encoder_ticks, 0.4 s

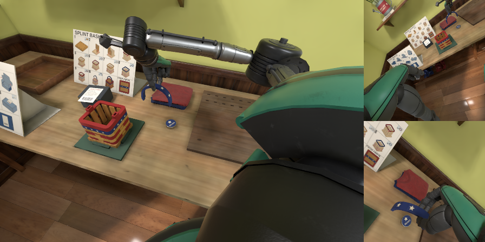R joints 79 62 -72 112 49 -107 100, 488 -328 246, -1 -1 -100, 50 -87 0, 15, tips 15 30 124, 23 60 125, 6 60 125, -10 43 56, -22 42 51. L joints -14 93 58 87 119 -103 -37, 361 457 487, 0 1 -100, -66 75 1, 96, tips 15 12 123, 21 -106 124, 4 -106 125, -13 -107 122, -28 -104 102. Torso joints 312. Base. Head -44 45. Camera 85 -57 568, 47 -49 -73, -69 -72 4
2946,2755,1228,3319,2603,826,3184,15,15,30,124,23,60,125,6,60,125,-10,43,56,-22,42,51,1890,3112,2706,3034,3400,876,1632,96,15,12,123,21,-106,124,4,-106,125,-13,-107,122,-28,-104,102,312,0,0,2048,1549,2555

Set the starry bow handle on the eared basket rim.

2991,2524,1203,3149,2577,774,3216,1,16,45,120,23,52,123,6,52,122,-10,43,56,-21,42,51,1890,3111,2705,3034,3400,876,1631,96,15,12,123,21,-106,124,4,-106,125,-13,-107,122,-28,-104,102,312,0,0,2048,1549,2555
